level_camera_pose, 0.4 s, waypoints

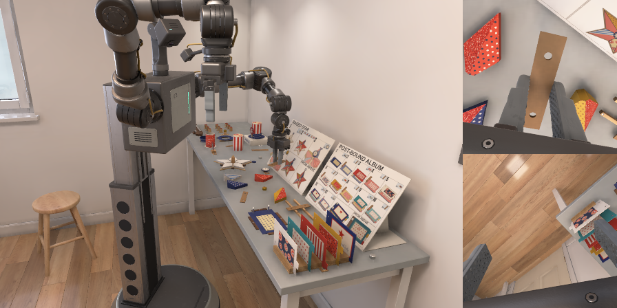R -34 188 833, 0 100 0, 23 0 97, 110. L 233 600 1555, 0 100 0, 63 0 -78, 23. Base. Camera 731, 0 34 94, 100 -1 0
R492547458500600500523500597110 L558650639500600500563500422023 B500500500

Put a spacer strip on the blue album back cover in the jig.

R492547459500600500523500597110 L558650639500600500563500422000 B500500371
